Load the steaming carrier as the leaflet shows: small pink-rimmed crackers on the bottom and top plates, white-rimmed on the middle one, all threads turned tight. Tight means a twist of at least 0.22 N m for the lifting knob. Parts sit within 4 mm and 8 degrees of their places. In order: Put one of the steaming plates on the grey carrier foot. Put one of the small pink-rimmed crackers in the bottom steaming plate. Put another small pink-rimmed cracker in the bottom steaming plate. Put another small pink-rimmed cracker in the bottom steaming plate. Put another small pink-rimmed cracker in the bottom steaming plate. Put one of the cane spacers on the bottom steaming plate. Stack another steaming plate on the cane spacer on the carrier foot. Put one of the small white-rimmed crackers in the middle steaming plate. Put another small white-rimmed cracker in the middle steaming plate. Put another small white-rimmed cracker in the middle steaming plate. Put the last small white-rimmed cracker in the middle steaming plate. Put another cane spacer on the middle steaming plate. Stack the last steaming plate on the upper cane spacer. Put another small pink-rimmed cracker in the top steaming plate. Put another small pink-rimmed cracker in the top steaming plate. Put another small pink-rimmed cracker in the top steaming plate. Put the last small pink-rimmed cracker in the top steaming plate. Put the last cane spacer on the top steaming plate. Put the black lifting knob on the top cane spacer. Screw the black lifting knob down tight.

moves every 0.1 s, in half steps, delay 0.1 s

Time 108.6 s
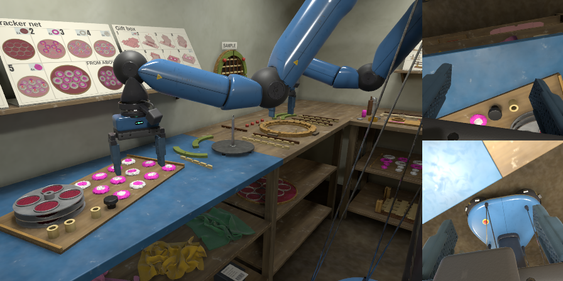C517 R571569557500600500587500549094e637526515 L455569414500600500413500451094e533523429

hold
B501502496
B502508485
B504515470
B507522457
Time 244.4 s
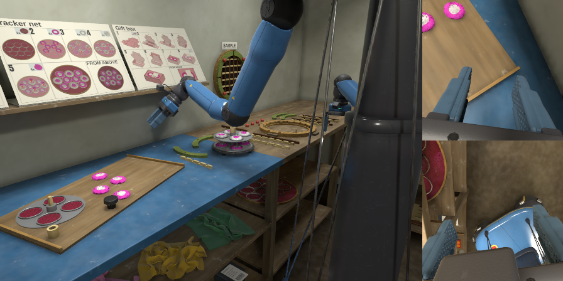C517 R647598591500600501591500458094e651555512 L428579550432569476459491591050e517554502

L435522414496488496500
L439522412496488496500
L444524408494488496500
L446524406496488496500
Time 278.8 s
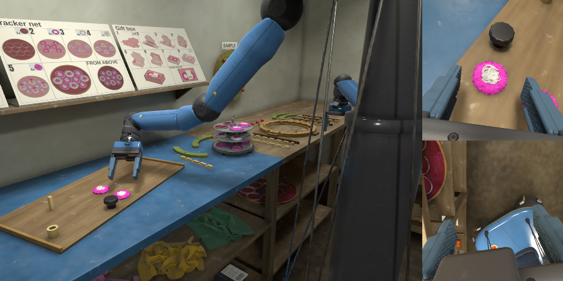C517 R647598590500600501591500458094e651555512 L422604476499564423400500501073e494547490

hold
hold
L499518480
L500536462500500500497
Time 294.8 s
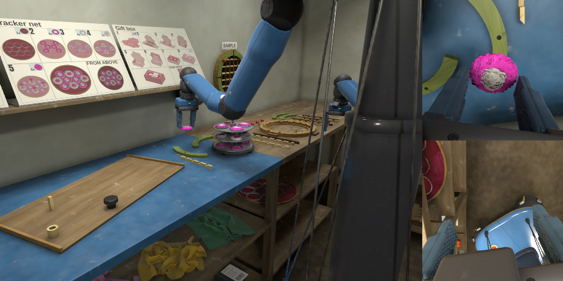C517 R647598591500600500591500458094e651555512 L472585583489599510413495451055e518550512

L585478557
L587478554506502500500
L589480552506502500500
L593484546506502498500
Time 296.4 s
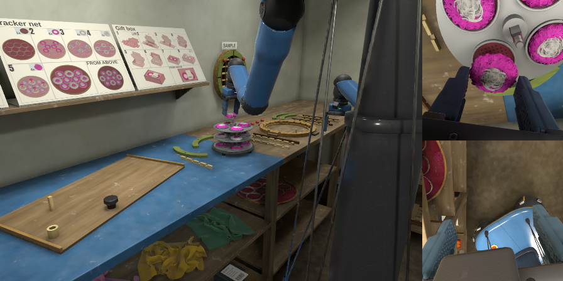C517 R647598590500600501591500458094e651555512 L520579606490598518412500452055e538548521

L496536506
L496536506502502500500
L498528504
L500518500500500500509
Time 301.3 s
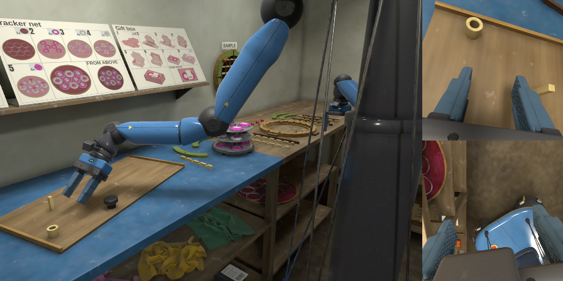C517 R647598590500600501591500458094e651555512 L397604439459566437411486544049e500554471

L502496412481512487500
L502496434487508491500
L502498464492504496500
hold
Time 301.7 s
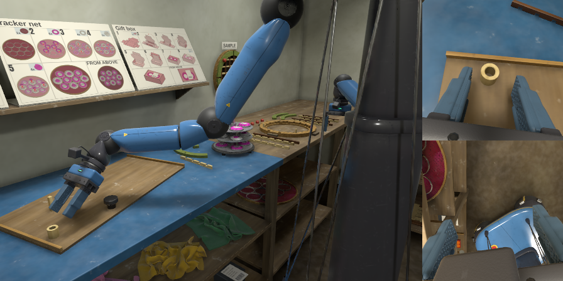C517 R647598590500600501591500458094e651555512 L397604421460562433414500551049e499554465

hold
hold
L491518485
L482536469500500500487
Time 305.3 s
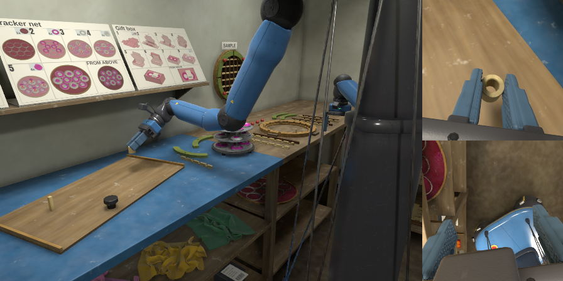C517 R647598591500600500591500458094e651555512 L422590526434559453450512586026e517557497

L559474588502514502500
L563474586502516502500
L567474584502516502500
L569474580502516502500
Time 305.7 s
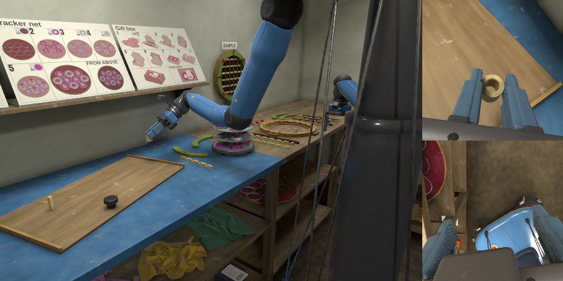C517 R647598591500600500591500458094e651555512 L436585545428558462460510591026e523557502

L573474577504516502500
L577474575504516500500
L580474571504518500500
L582474569504518502500
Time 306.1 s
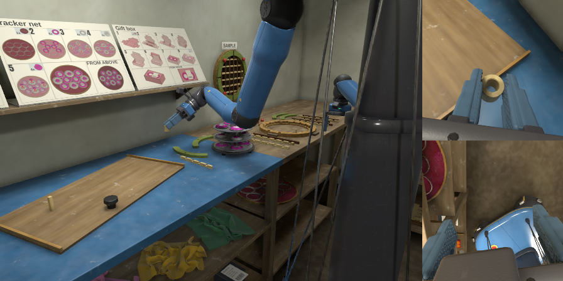C517 R647598591500600500591500458094e651555512 L453579562423558473472507596026e530557505

L586476566504518502500
L590476562504518500500
L593480558504518498500
L593480554504518498500
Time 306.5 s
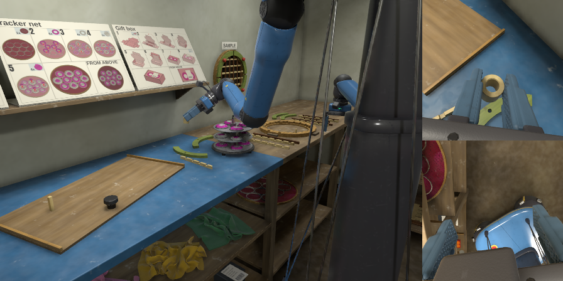C517 R647598591500600500591500458094e651555512 L473574576420558486486504599026e537557508

L597482550504520498500
L599482546504520498500
L602486540504520498500
L604488537504522496500
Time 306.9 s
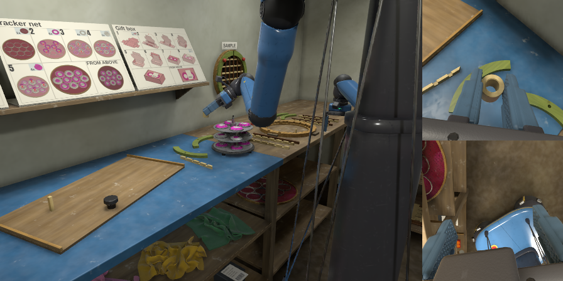C517 R647598591500600500591500458094e651555512 L495570586419559500501501600026e545557509

L604492531502522496500
L601496526500522496500
L585498521500518496500
L565500514500514498500
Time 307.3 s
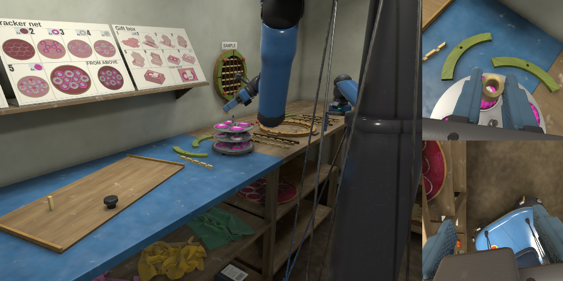C517 R647598590500600500591500458094e651555512 L515569591421561512515500599026e551557508

L536500506500508498500
hold
L500500500
hold
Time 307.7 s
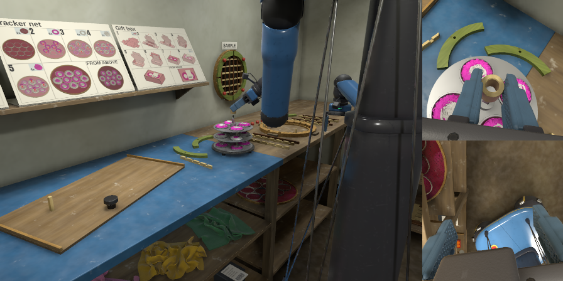C517 R647598591500600500591500458094e651555512 L521569592423562516520500598026e553557508

L500502500
L500510500
L500518498
L500520498
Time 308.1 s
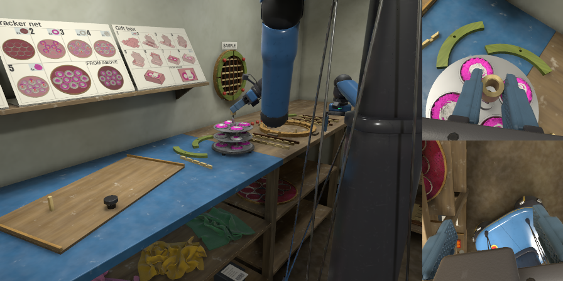C517 R647598591500600500591500458094e651555512 L521571592423562516520500598026e553557508

L500520500
L500522500
L500522500
L500522500
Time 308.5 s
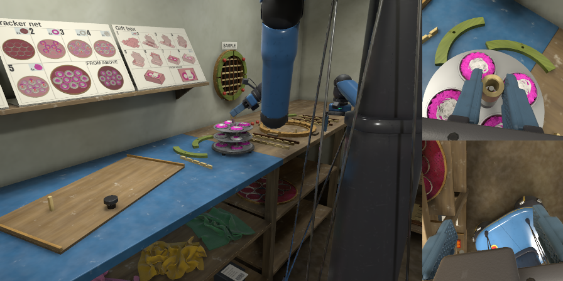C517 R647598591500600500591500458094e651555512 L521576592423562516520500598026e553558506

L500520500
L500518498
L500516498500500500514
L500510500
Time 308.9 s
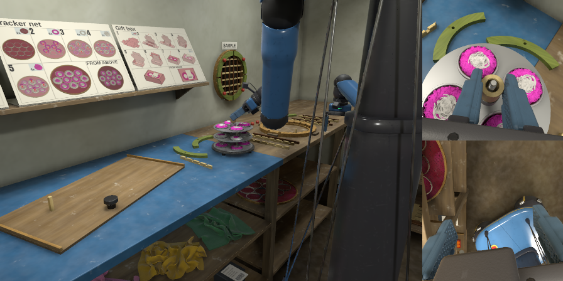C517 R647598591500600500591500458094e651555512 L521580592423562516520500598026e553558506

hold
hold
L500500500
hold
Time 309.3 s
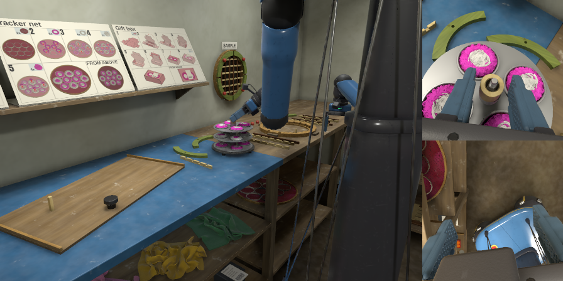C517 R647598591500600500591500458094e651555512 L521581592423562516520500598040e553558506

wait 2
L522480495
L537462490
L503460488504488498500
L451470487506474496500
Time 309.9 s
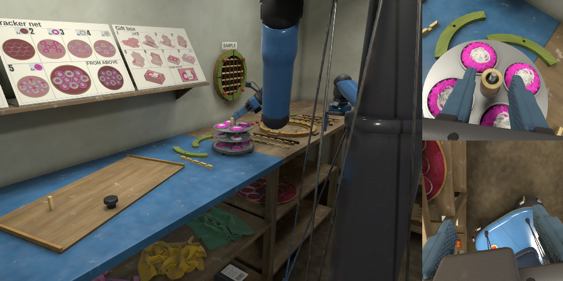C517 R647598591500600500591500458094e651555512 L526576591423562515519499598040e554558506

L415486483506468496500
L399500480504468496500
L395506473504468496500
L398510468504468496500
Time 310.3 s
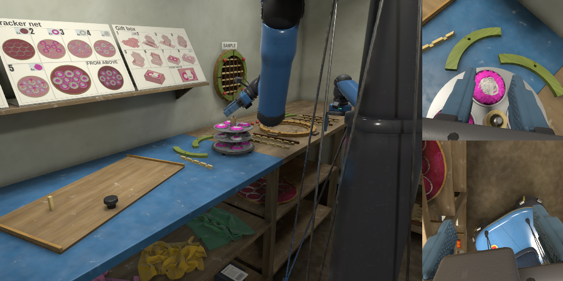C517 R647598591500600501591500458094e651555512 L510573588423563502499495600040e549556510

L402512460502468498500
L405512456502468498500
L407516450502470498500
L409518444500470498500
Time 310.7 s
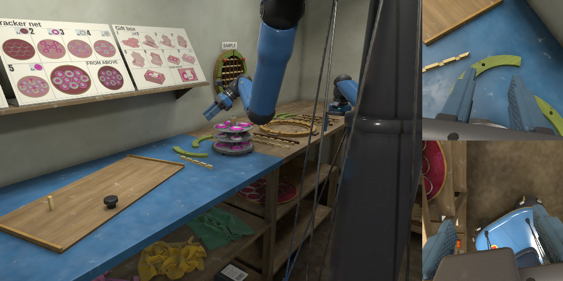C517 R647598590500600501591500458094e651555512 L488576580426565485474493596040e541555512

L414520438500470498500
L416518437500468498524
L420520431498468498500
L426520427498470498500
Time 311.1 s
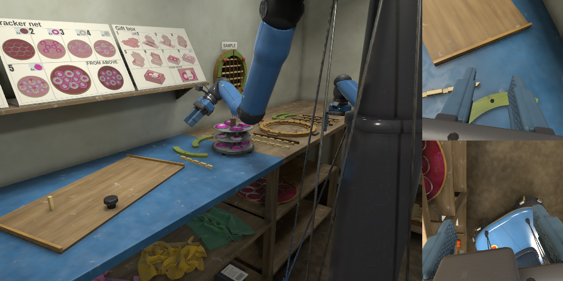C517 R647598590500600501591500458094e651555512 L466581565434567466449494586041e530554511

L431522423500470498500
L433522420500470498500
L437522416498470498500
L441522414498470496500
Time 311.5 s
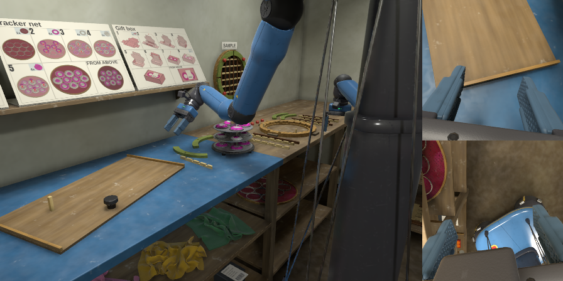C517 R647598591500600500591500458094e651555512 L452585550443568453433496574064e524554508

L448522411500468496500
L452522407500468498500
L456522405498470498500
L460522405498470496500
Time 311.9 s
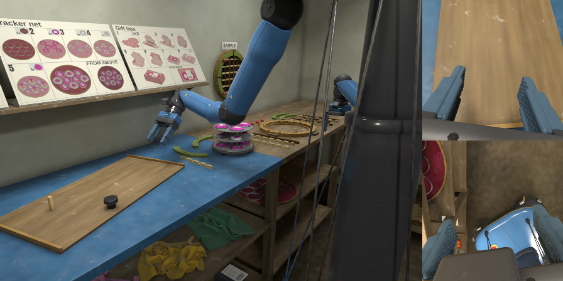C517 R647598591500600500591500458094e651555512 L438591528460569439415498553064e514553503

L464522404498470496500
L466520402500470498500
L470520400500470498500
L474518398500468496500
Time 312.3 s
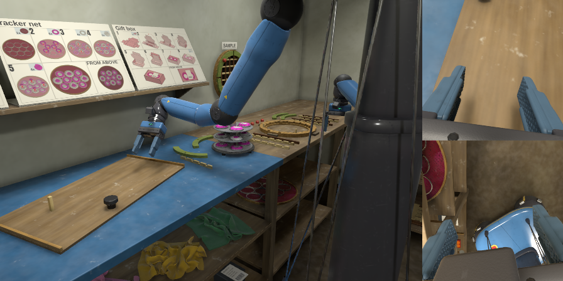C517 R647598591500600500591500458094e651555512 L431596509475569432406501535064e508552499

L478516398502468496500
L480516399502470498500
L480514399502472500500
L480510399504472500500
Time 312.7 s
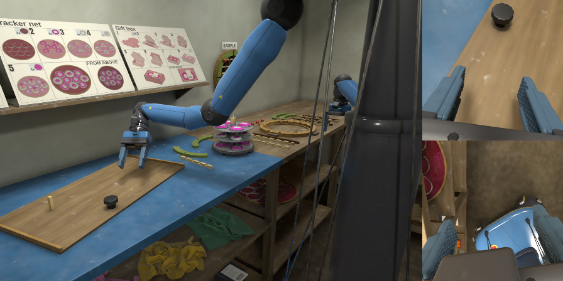C517 R647598591500600501591500458094e651555512 L426600487494570429401503512064e500550492

L480506401506472502500
L480502405506474504500
L483500421504480504500
L486498441504486504500
